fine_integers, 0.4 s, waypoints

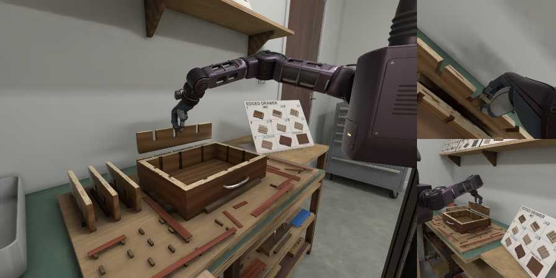R 641 -47 179, 1 0 -100, 94 -35 1, 7, tips 13 30 105, 20 49 105, 5 49 105, -8 35 47, -18 36 43. Base. Camera 225 543 322, 43 -87 -25, -90 -44 0
64102,-4725,17855,25751,17940,139,725,1263,2952,10456,1967,4941,10527,514,4934,10521,-842,3533,4730,-1842,3556,4281,0,0,0

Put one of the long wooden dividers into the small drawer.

54270,-991,17291,25656,18190,123,0,1461,4480,9877,1860,4205,10271,466,4131,10139,-852,3510,4793,-1813,3559,4279,-10,-16,-3
